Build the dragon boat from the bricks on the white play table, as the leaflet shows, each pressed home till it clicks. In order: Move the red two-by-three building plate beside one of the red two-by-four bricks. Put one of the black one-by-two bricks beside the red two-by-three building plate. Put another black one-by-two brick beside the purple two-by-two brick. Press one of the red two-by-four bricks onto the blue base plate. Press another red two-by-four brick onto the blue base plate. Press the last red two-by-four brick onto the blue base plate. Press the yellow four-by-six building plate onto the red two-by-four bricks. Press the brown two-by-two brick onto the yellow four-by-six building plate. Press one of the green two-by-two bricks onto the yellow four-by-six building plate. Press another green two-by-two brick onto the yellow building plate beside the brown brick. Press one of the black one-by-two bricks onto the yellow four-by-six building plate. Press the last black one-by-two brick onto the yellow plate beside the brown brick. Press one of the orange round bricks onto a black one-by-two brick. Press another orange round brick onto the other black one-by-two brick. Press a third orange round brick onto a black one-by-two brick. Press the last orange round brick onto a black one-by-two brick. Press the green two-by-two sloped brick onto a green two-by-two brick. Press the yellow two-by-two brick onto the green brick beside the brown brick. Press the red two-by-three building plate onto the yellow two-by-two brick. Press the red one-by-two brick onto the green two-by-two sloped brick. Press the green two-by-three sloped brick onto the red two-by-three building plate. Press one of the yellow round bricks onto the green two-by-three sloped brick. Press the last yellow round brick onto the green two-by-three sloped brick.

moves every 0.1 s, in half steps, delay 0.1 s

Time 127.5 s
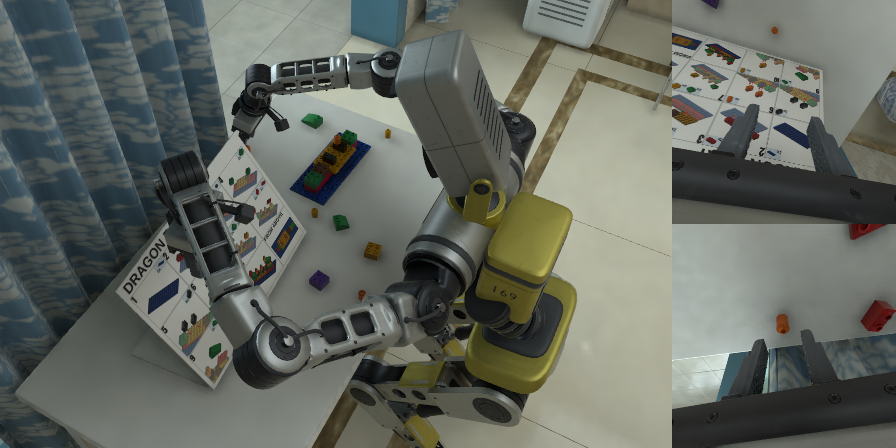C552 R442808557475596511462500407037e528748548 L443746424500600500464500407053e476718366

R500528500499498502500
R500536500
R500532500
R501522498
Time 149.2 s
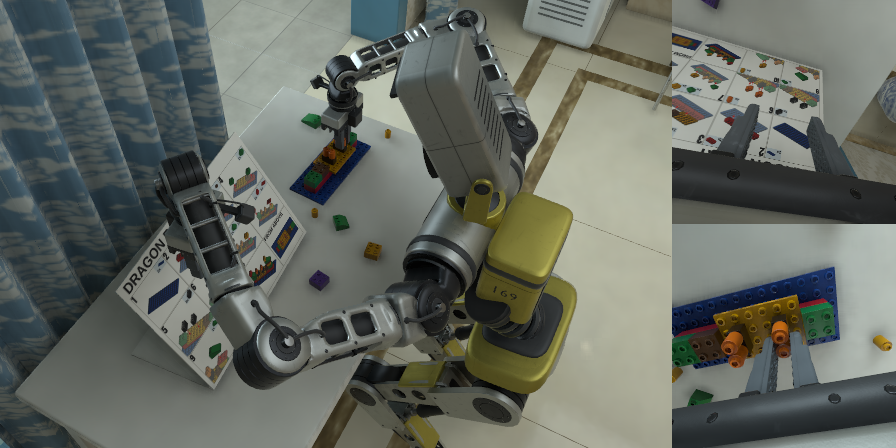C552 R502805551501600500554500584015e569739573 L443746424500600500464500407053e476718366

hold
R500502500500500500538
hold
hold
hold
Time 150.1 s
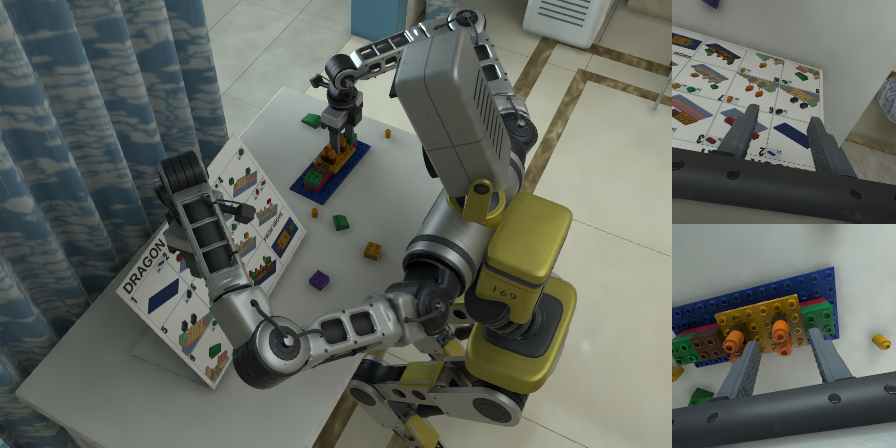C552 R502801551501600500553500585053e570738573 L443746424500600500464500407053e476718366

R498460438500470500500
R498482413500458500500
R497502397500452500500e450486483
R497518393500450500500e441490479
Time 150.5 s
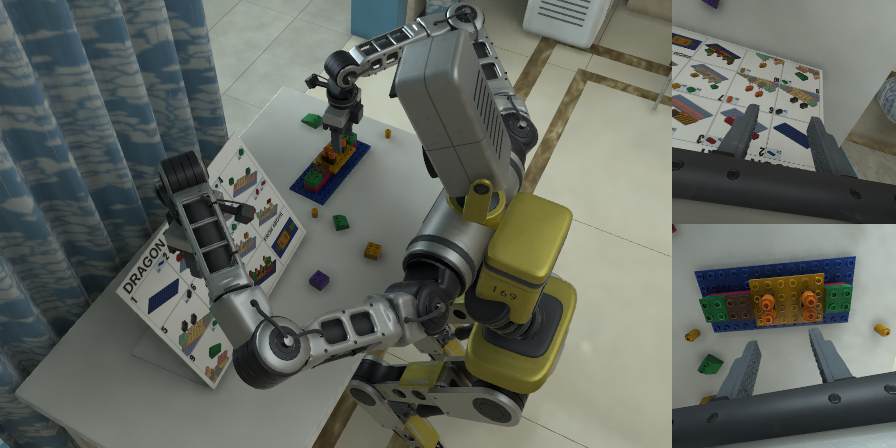C552 R502794536501600500531500595053e563734570 L443745424500600500464500407053e476718366

R496526394500450500500e433494472
R498532400498452499500
R498534404498454499500
R498532418499460502500
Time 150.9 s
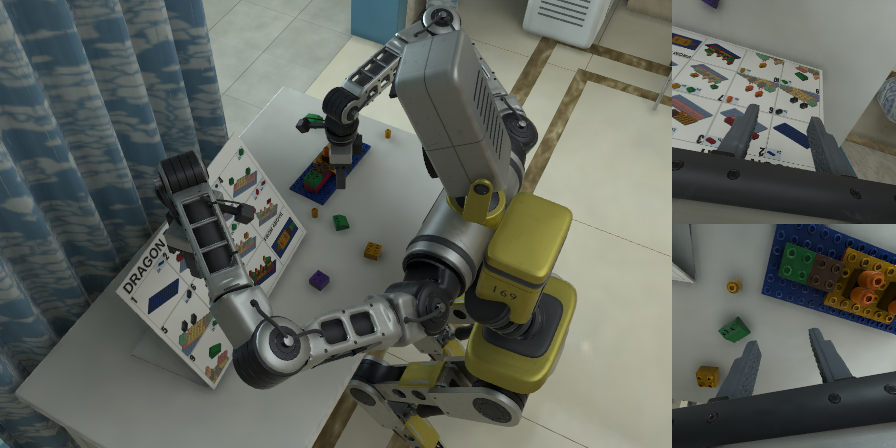C552 R501800513501600500495500600053e548734563 L443746424500600500464500407053e476718366

R497532431499468502500
R499532454500478500500
R499532475500488500500
R499520488
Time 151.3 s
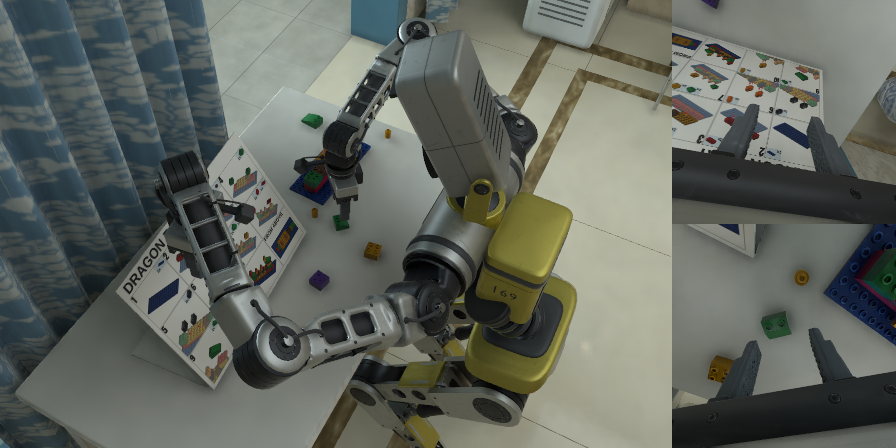C552 R501807500501600501473499596053e539738558 L443746424500600500464500407053e476718366

R500506496498498499500
R500500500
R499500502500500500500
R499504502
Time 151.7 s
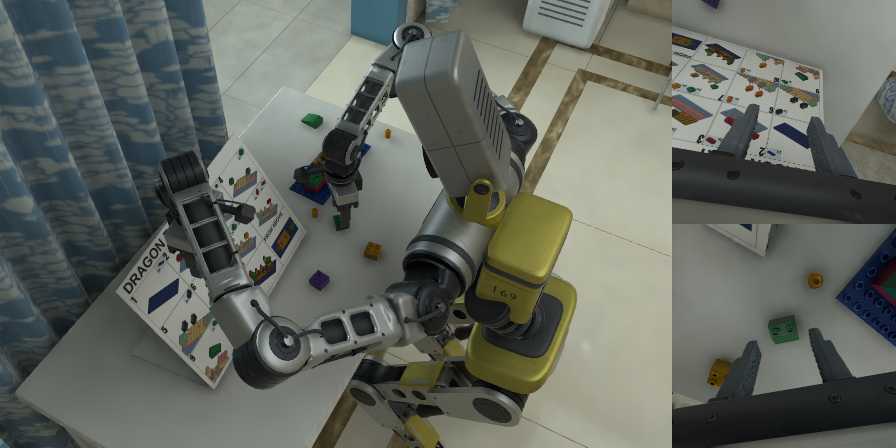C552 R501809499501600500472500596053e539738558 L443746424500600500464500407053e476718366

R502518501
R502534501499500502500
R500536500
R500528500
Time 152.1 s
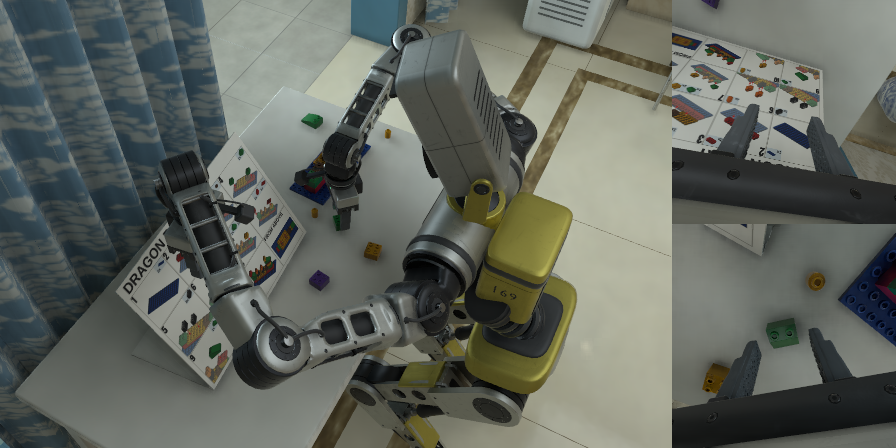C552 R501814499500600500472500596053e538741558 L443746424500600500464500407053e476718366

R500518500
R500508500
R500502500
hold
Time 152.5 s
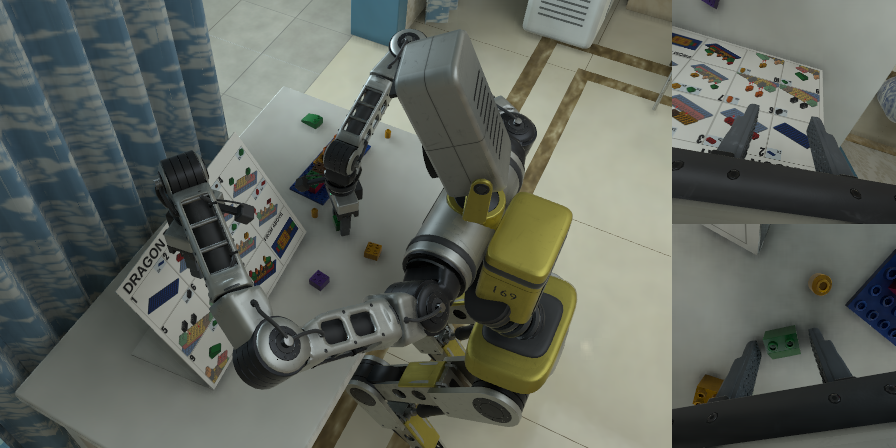C552 R501817499500600500472500596053e538743558 L443746424500600500464500407053e476718366

hold
R500500500500500500460
R500500500500500500460
R500500500500500500464
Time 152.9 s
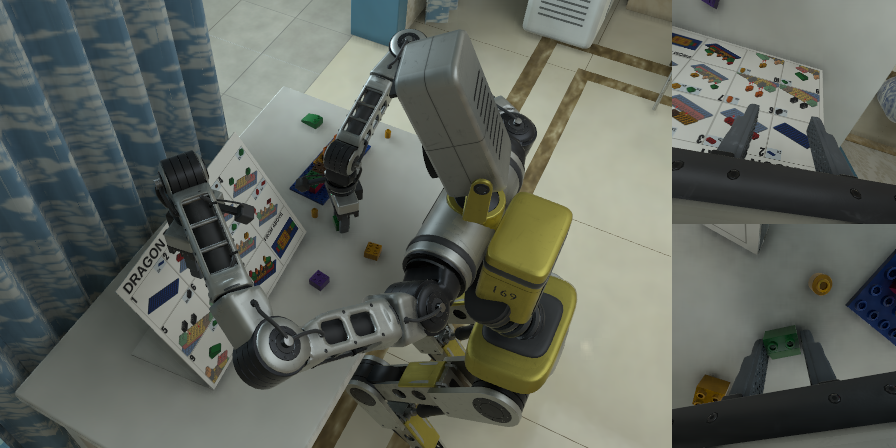C552 R501817499500600500472500596030e538743558 L443746424500600500464500407053e476718366

hold
R500486504500504500500 L510508507500506500500
R501462512500512500500 L526520520500516500500
R501448523500528500500 L544534532500526500500
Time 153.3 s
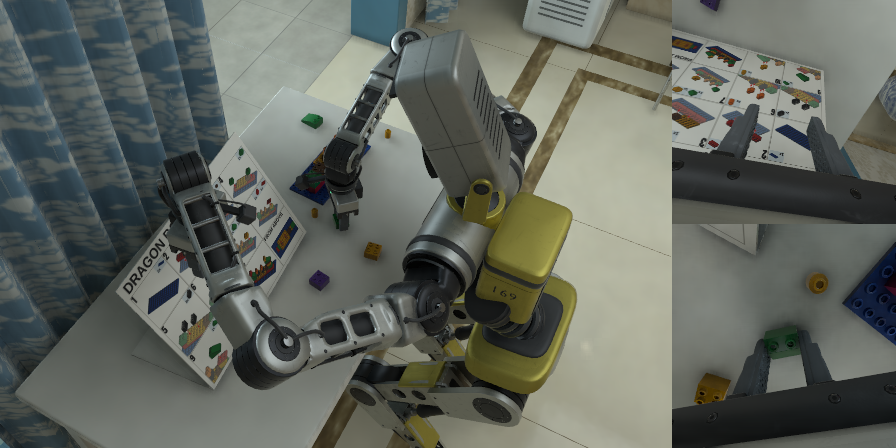C552 R501813501500600500476500597031e539741559 L446748426500600500459500409053e476719366

R504452540500546500500e536470518 L558544541500534500500
R504458554500560500500e546472524 L565550548500540500500
R505464559500568500500e550480526 L573554551500542500500
R504468561500570500500e549484523 L575558555500544500500
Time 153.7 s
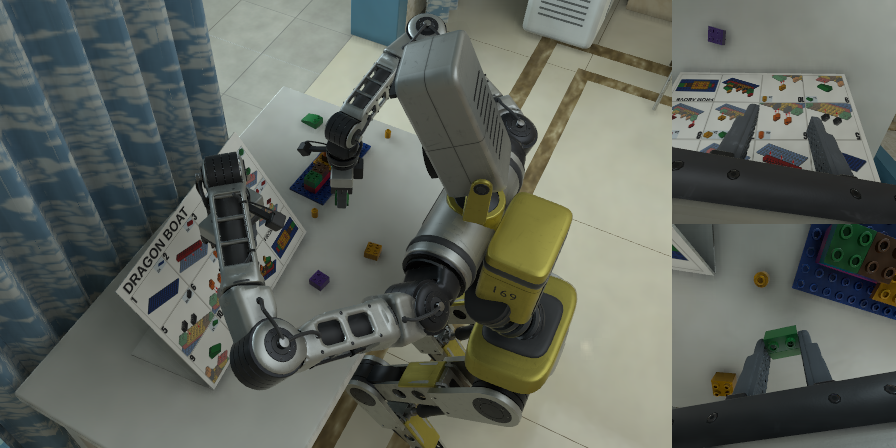C552 R502804511499600500518500598031e549735564 L459758436500600499435499424053e474720367

R504470563500572500500 L575560555501546498500
R504472565500572500500 L575560555501546498500
R505476564500572500500 L575558555503546499500e481492549
R505480564500572500500 L575558555503546499500e481490558
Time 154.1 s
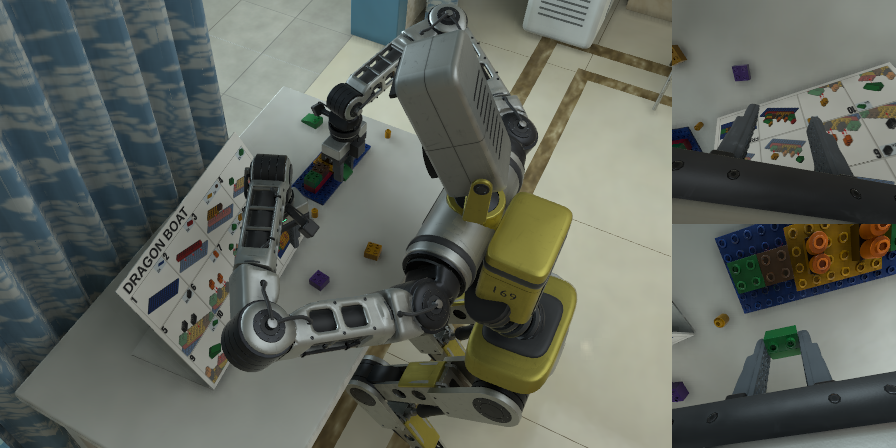C552 R503798523499600500561501579031e557734568 L474770446500600499415499447053e471720373

R505480564500572500500 L575560555500544500500e478492572
R505484564498572499500 L575560555500544500500e479496584
R505486564500572500500 L575560555501546498500e482500592
R504490563501572498500 L574560557501546498500e486504601
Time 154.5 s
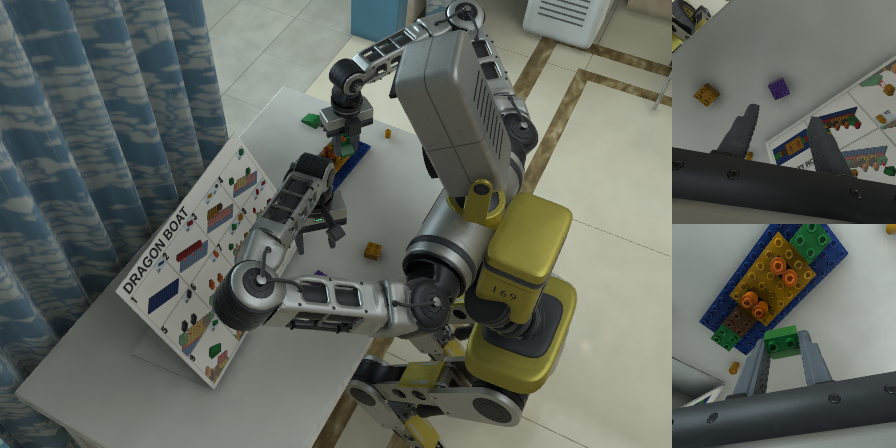C552 R504794539499600499596501529031e569733571 L492785459500600499401500483053e465718394

R504494563501572498500 L574560557501544498500e491510608
R504500561500570500500 L573560554503544499500e499516610
R504506558500566500500 L570558552502542501500
R505516552500562500500 L563556548502538501500
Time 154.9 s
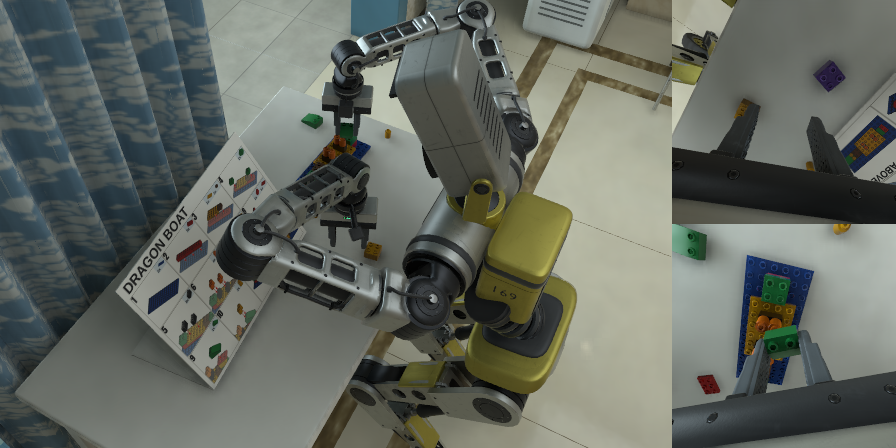C552 R505794551499600500598501482031e573733572 L507796469500600499401500513053e464719412

R505530547500554500500 L555550542501532498500
R504538536502540501500 L542542531501526498500
R502544519502522501500 L527538521500518500500
R501536507500510500500 L514528512502508501500
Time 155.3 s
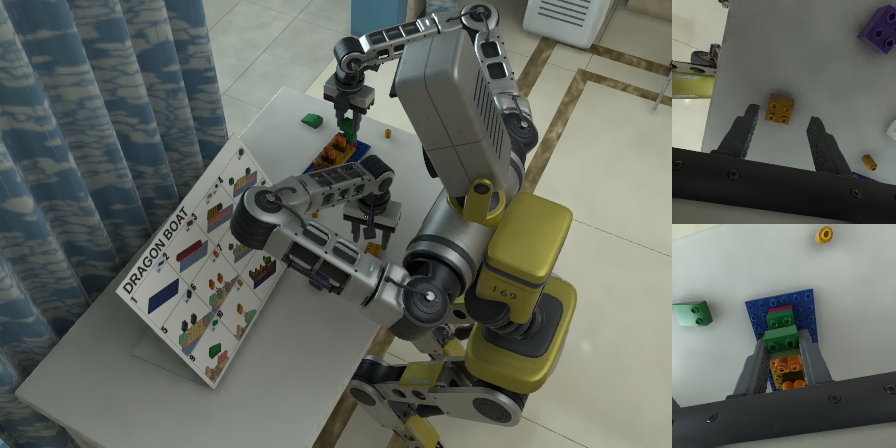C552 R505802560499600500585501448031e576737573 L518808478500600499407500536053e468727434

R499518502
hold
L498500499500500500500
hold
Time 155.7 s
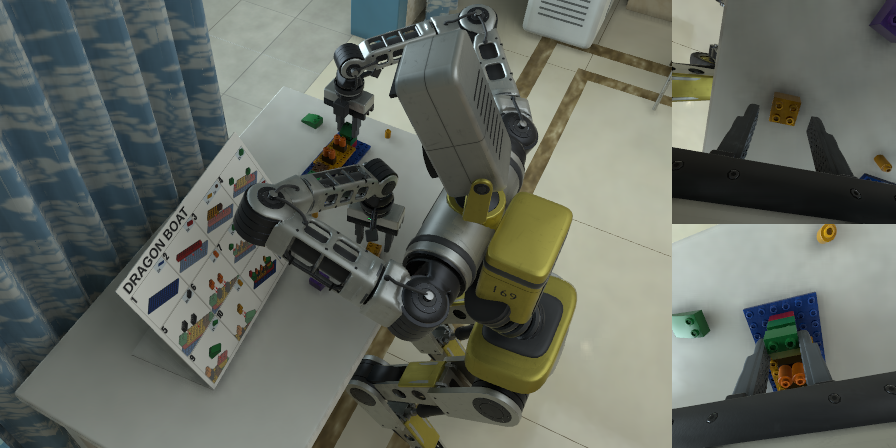C552 R505804560499600500585500447031e576738574 L518809479500600500407500537053e468727435

hold
R500504500
R502508501503498499500
R501508503
R501504503 L500502500
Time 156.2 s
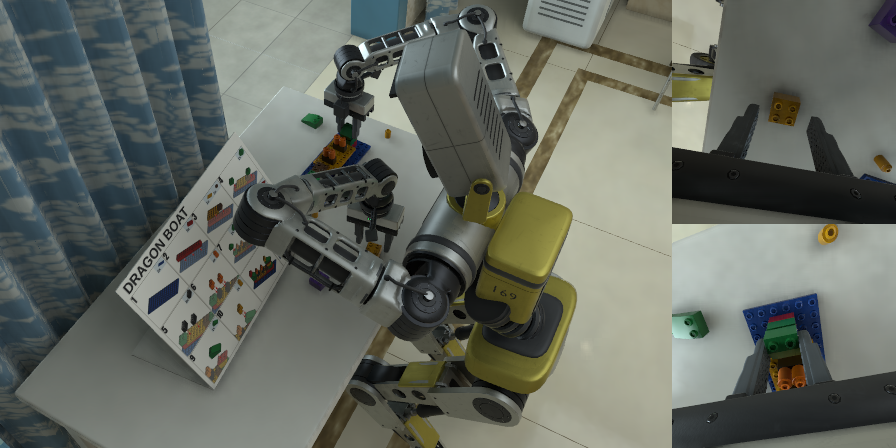C552 R505805560500600501585501448031e575738574 L518809479500600500407500536053e468727435

R500502500 L499518502
R498502499 L499534502
R499502497 L502534501e501514512
R502504496 L500526500e501508507
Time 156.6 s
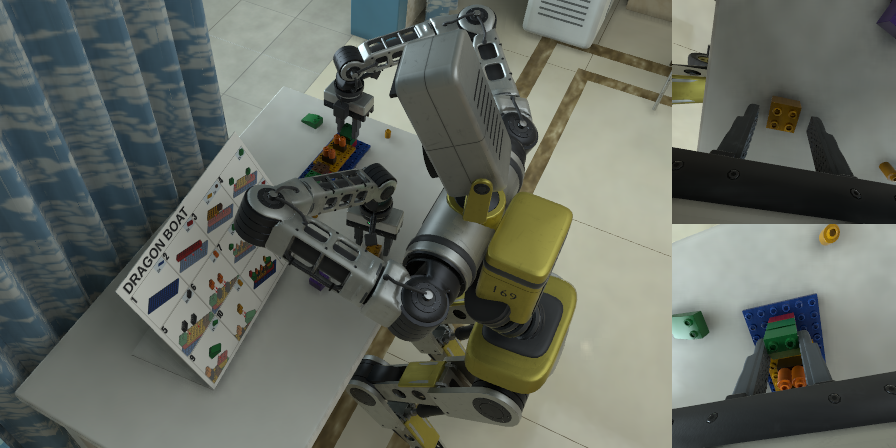C552 R505805560500600501585501447031e575738574 L518814479500600500407500536053e468730436

R503512499 L500518500e500506504
R502520501 L500510500
R502514501e498496499
R502502501 L499502502
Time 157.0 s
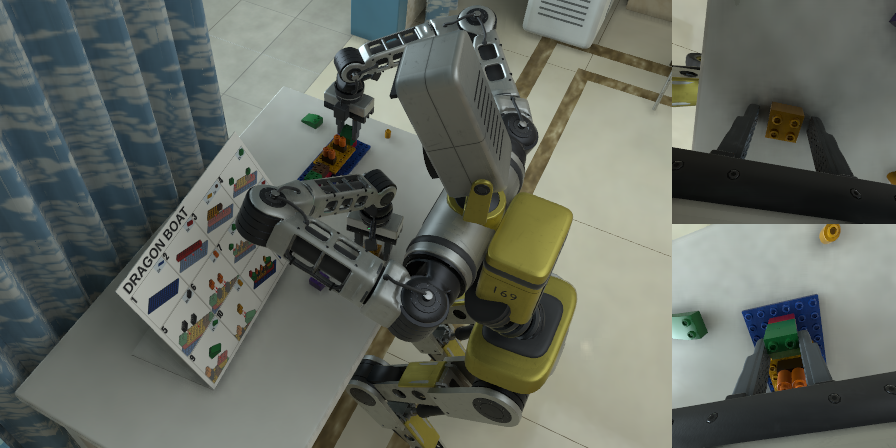C552 R505806560499600501585501448031e575738574 L518817479500600500407500536053e468731437

hold
hold
hold
R500502500500500500522 L500500500500500500460
L500500500500500500460
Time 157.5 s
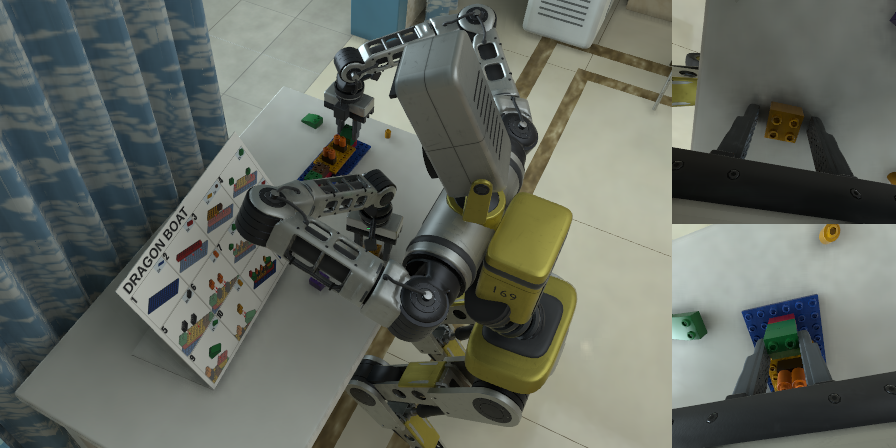C552 R505806560499600501585501447035e575738573 L518817479500600500407500536051e468731437

L500500500500500500460
L500500500500500500490
R499488502 L498488504500500500490
R500470500 L492468512500502500490
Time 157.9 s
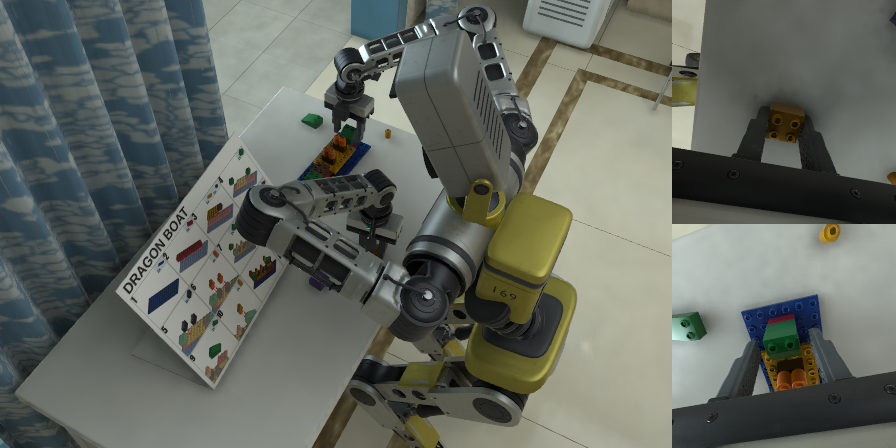C552 R506806560500600501585501447053e575738574 L518817479500600500407500537031e468731437

R500460500 L478456529500504500500
R503460499498500499500 L461460554500506500500
L449466573498508499500
R502506501 L443470583500510500500
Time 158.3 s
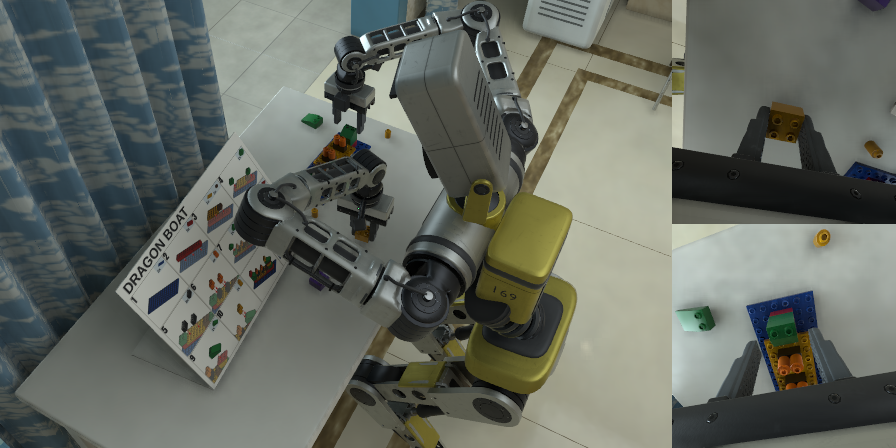C552 R506798560500600501585501447053e577736573 L510808490500600499409500541031e468729436

R502518501 L439474588502510501500e513506527
L435476590502510501500e516508533
L436480588500510500500e520516540
L439484588500510500500e524522544
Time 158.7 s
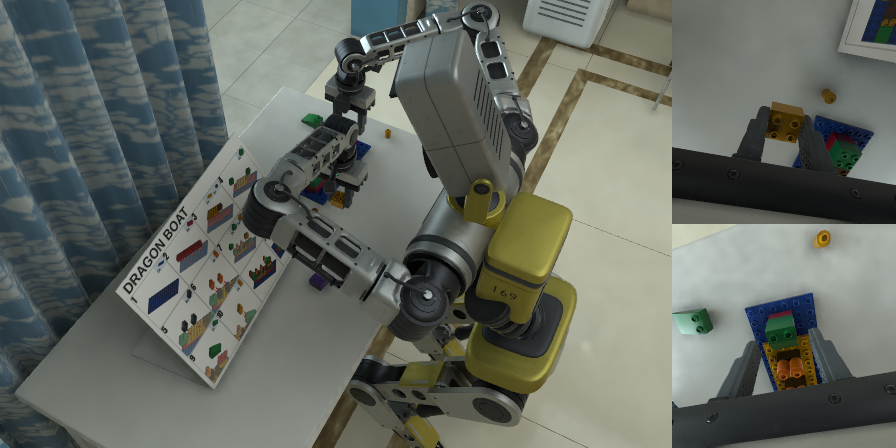C552 R506800560500600500585500447053e576736573 L498803507500600499412501547031e470731441

L444490581502508501500e528524546
L451496569502508501500e531522545
L461506554501506503500
L474520536501504503500
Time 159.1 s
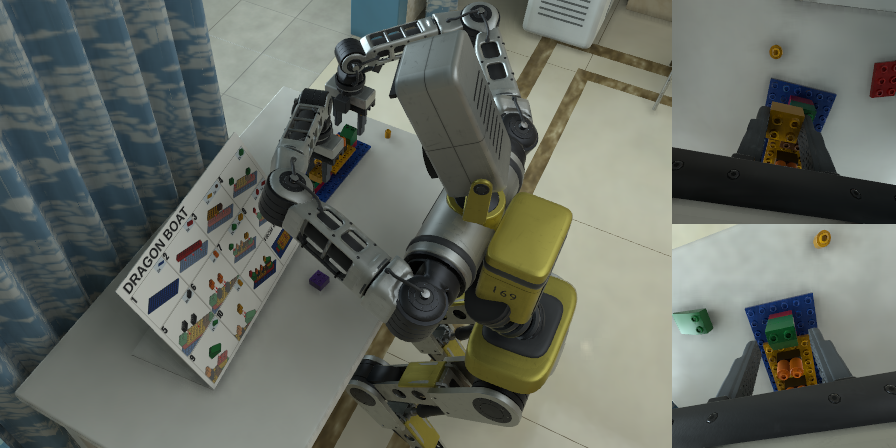C552 R506801560500600500585500447053e577736573 L486801524501600499415501552031e478737453

L486520518
L495512506
hold
hold
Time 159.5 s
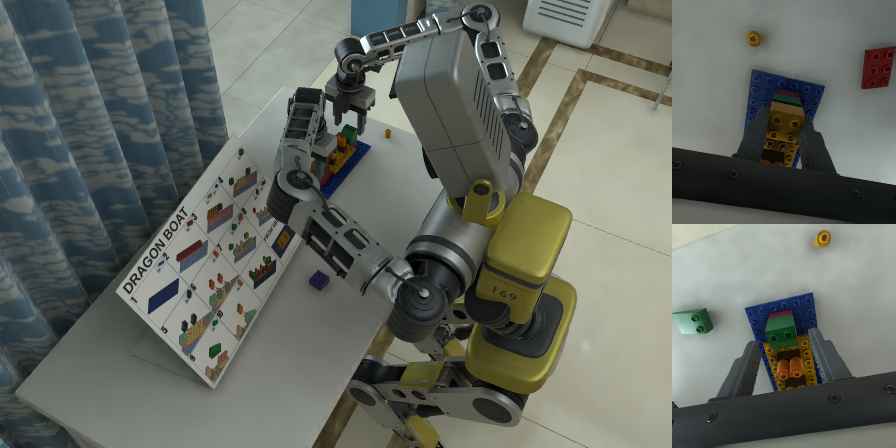C552 R506800560500600500585500447053e577736573 L484804526500600499415500553031e479740455

hold
L500504500
L502508501
hold
L502504501
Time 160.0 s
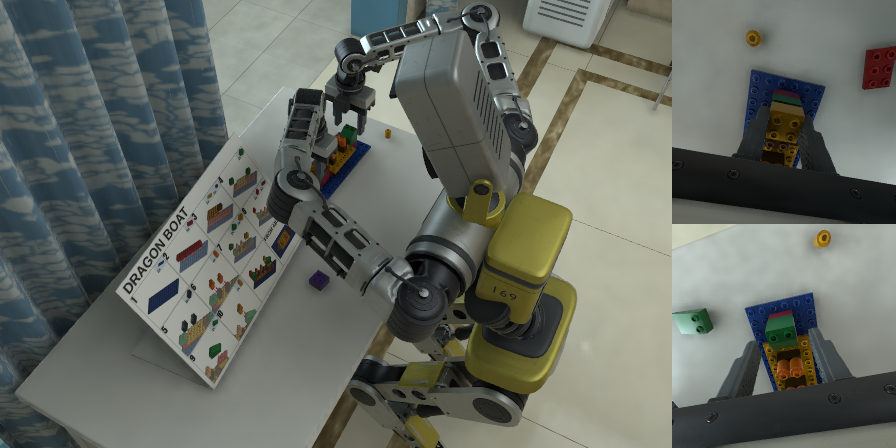C552 R506801560500600500585500447053e577736573 L484805526500600499415500553031e479740455

L499502502
L497502501
L499502497
L502504496
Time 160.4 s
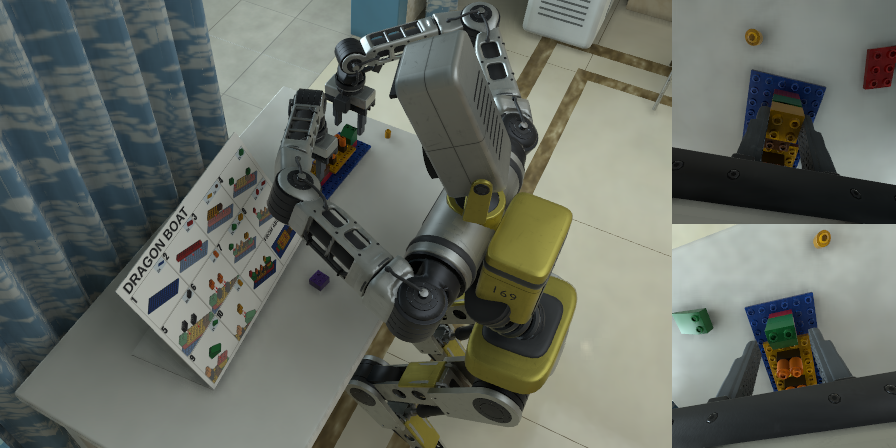C552 R506801560500600500585500447053e577736573 L484805527500600500415500553031e479740455

L501510498
L500518500500500500500
L500522500
L500518500
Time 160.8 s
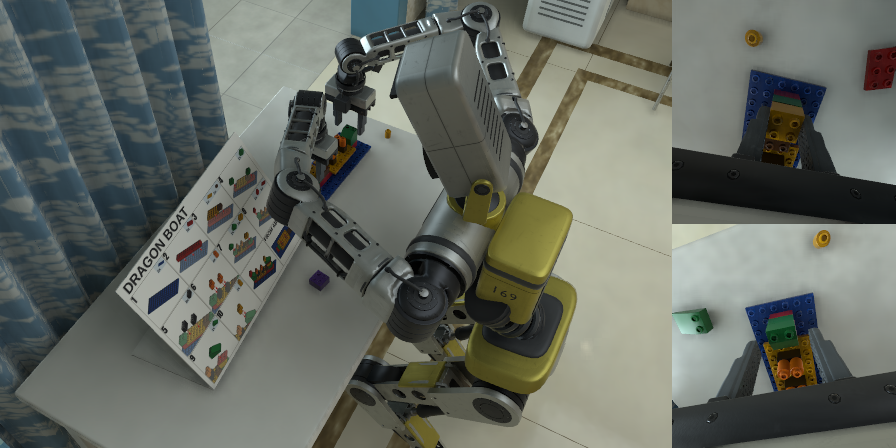C552 R506800560500600501585500447053e577736573 L484806526500600500415500553031e479741455

L500510500
L500504500
L500502500
hold
hold
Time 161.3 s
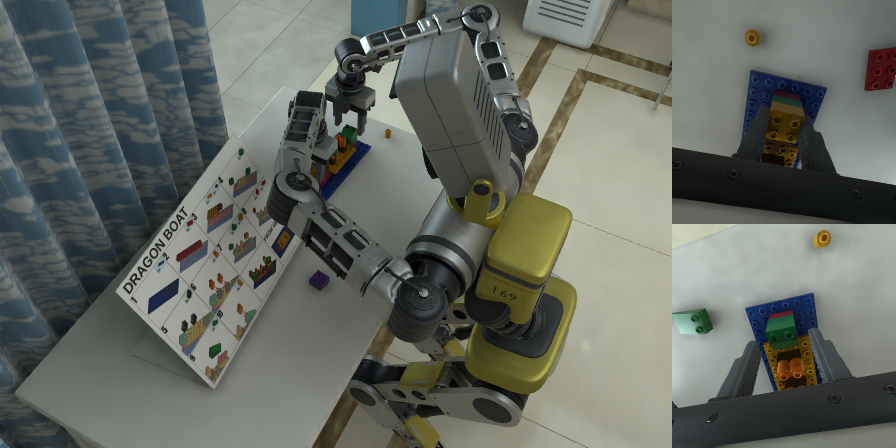C552 R506801560500600500585500447053e577737573 L484806526500600500415500553031e479741455

L500502500500500500514
L500502500500500500509
L500500500
hold
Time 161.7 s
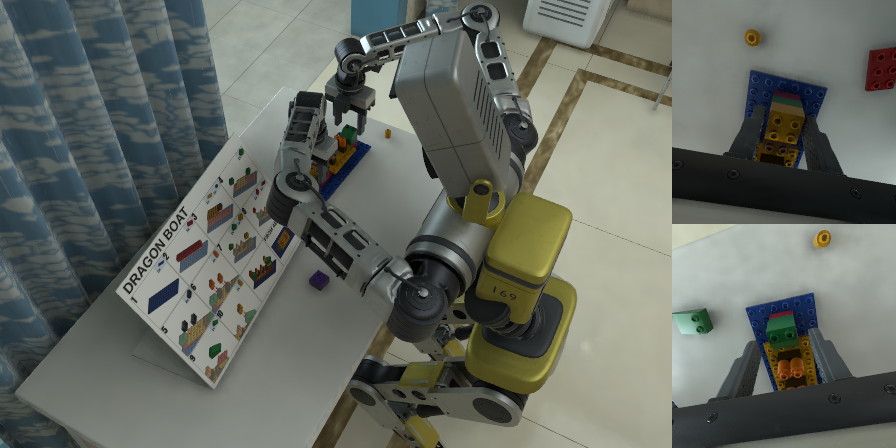C552 R506801560500600500585500447053e577736573 L484807526500600500415500553040e479741455

R496498498 L500494500
R483482489500498500500 L501470498
R466468478500494500500 L503446490500498500500e496464487
R443468462500488500500 L509448453500490500500e473452457
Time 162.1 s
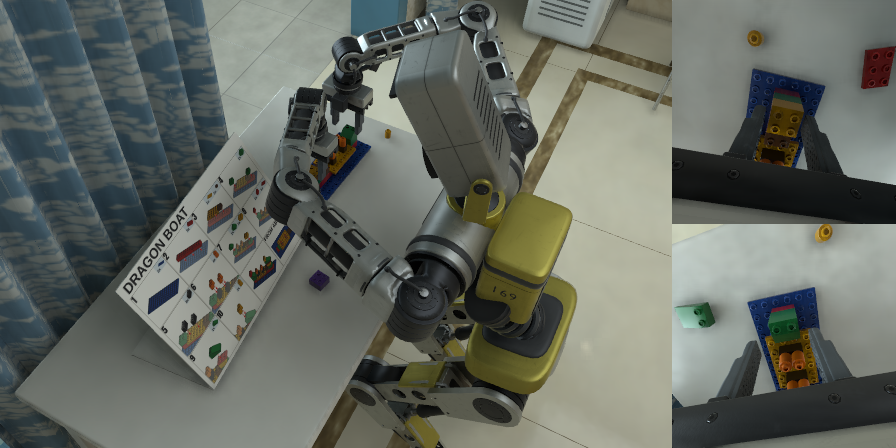C552 R502797558500600500586500449053e573734572 L485800525500600500415500552040e479737454

R423480449499484502500 L514464413500482500500e452450423
R410492440500482500500 L520480388500478500500e447458407
R402500438500482500500 L524490380498478499500e454462402
R401510435500482500500 L523498377499476497500
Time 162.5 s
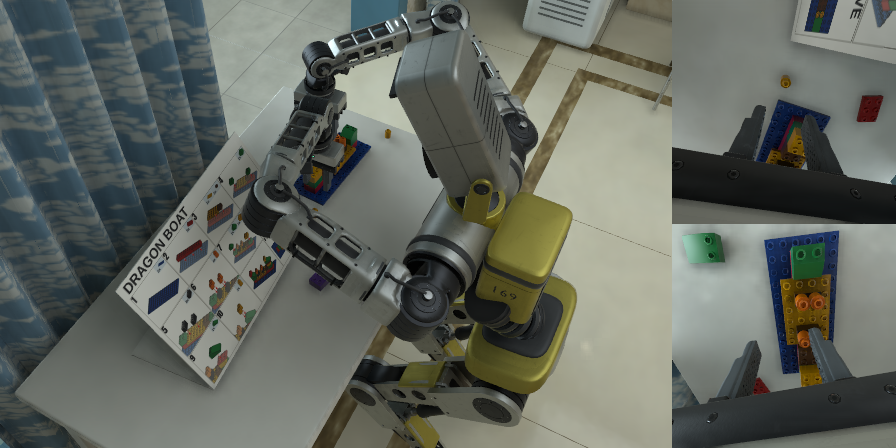C552 R486794547500600500591500459053e558732568 L488795507499600501409499541040e471730441

R403518436499482502500 L521504380499476497500
R403524439499482502500 L521508394498478499500
R409530441499482502500 L517514410498482499500
R422536451499484502500 L513526437498488499500
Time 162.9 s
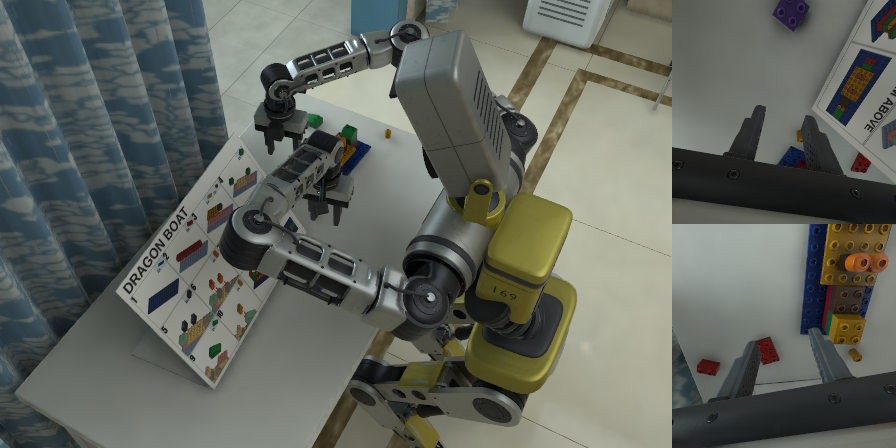C552 R463799532500600499596500474053e532736551 L493796481499600501403499524040e463725417

R439540462502488501500 L509530462498492499500e494504477
R462544478502494501500 L505520482e497502492
R480542490501496503500 Le499500497
R492526498
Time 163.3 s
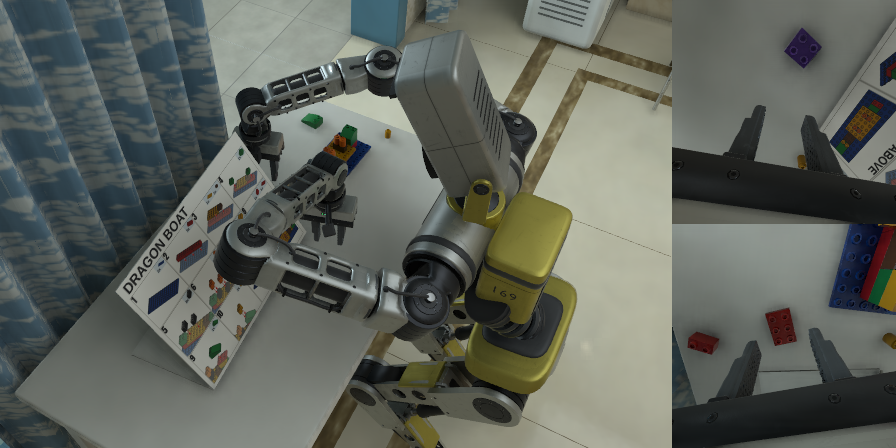C552 R454808526500600500598500480053e523743542 L494800475500600500402500521040e462725414

R497508501500500500500
hold
hold
R502520501
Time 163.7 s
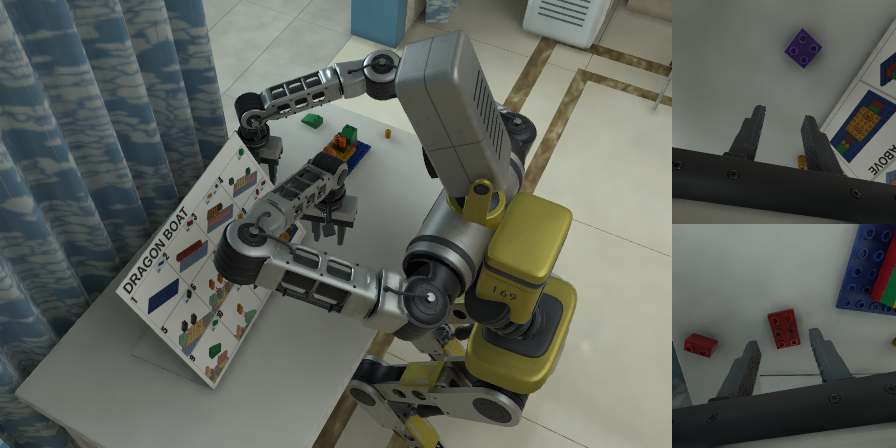C552 R453809526500600500598500480053e523744542 L494800475500600500402500521040e462725414

R502540501
R501540498
R501528498
R500516500
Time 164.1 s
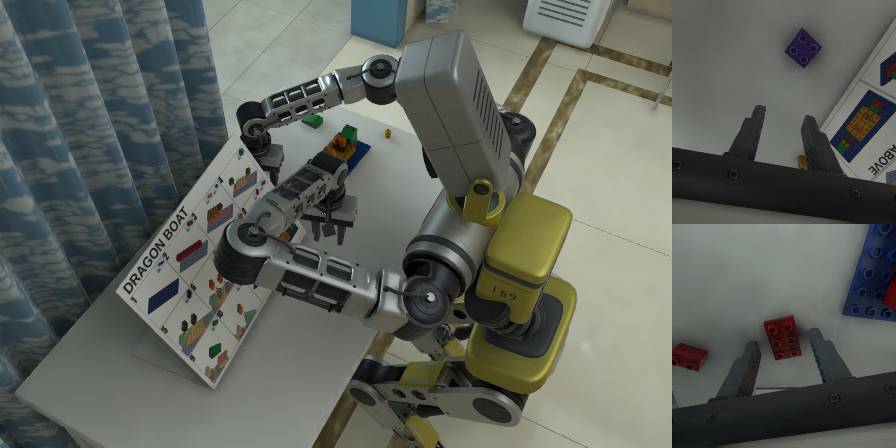C552 R454816525500600500598500480053e523747542 L494800476500600500402500521040e462725414

R499510502
hold
R500502500
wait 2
R502500501500500500460
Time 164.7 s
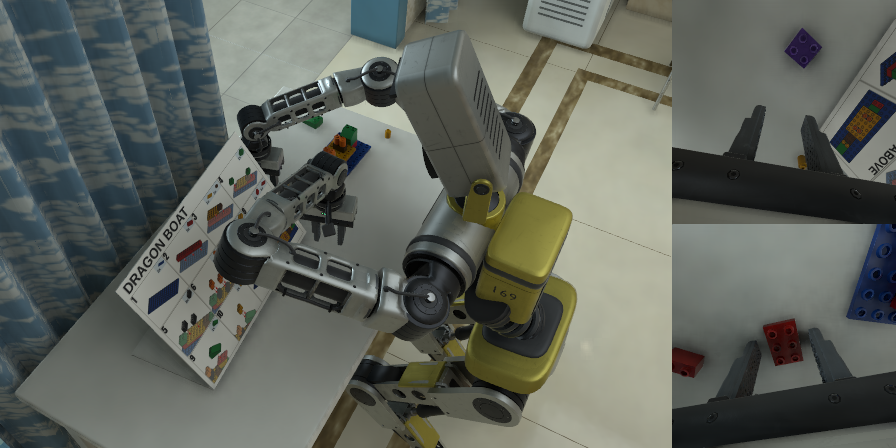C552 R453818526500600500598500480053e522748541 L494800476500600500402500521040e462725414

R502500501500500500460
R499500502502500501461
hold
R503486499500502500500
